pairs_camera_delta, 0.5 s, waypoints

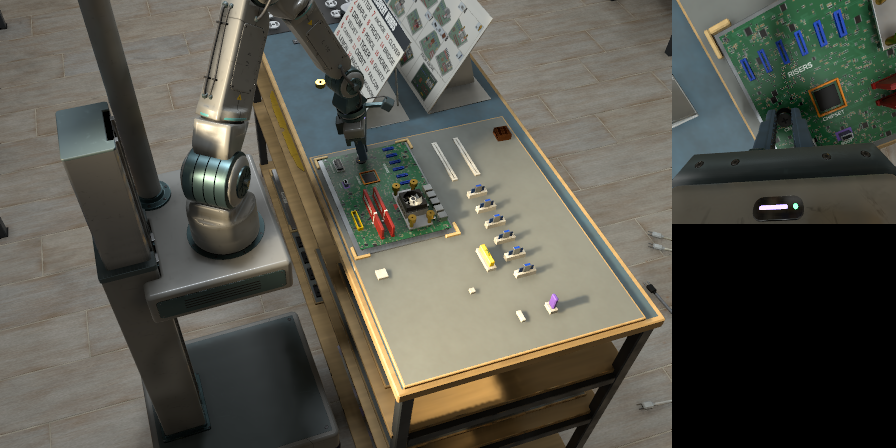R 66 -178 1758, 21 65 73, -4 75 -66, 18. Base. Camera 1257, -1 -66 -75

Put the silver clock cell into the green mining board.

position x=+0 y=+6 z=+6 rotation rx=+0.1 ry=-0.1 rz=+0.0 grip=-8 | base forward=+0 left=+0 turn_left=+0.0
